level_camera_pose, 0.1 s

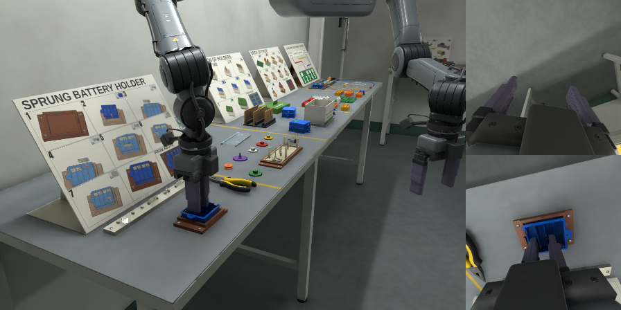R -79 367 706, 0 100 0, -48 0 -88, 22. L 471 362 783, 0 100 0, -92 0 -40, 94. Base. Camera 400, 0 34 94, 100 1 0
R480592426500600500452500412022 L618591446500600500408500460094 B500500500

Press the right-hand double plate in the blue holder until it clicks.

R480594427500600500452500412022
